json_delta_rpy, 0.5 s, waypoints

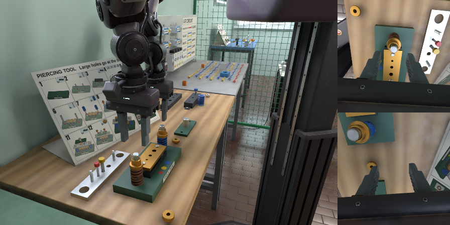R 328 -153 108, 0 0 -100, 85 -52 0, 52. L 407 73 155, 0 0 -100, 85 -53 0, 44. Base. Camera 422 571 427, -17 -90 -39, -98 19 0

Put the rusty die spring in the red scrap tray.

{"right": {"position": {"x": -0.6, "y": 0.2, "z": 0.3}}, "left": {"position": {"x": -0.4, "y": -0.4, "z": -55.0}, "rotation": {"roll": 0.1, "pitch": 0.1, "yaw": 0.2}}, "base": {"forward": -0.1, "left": 0.0, "turn_left": 0.0}}
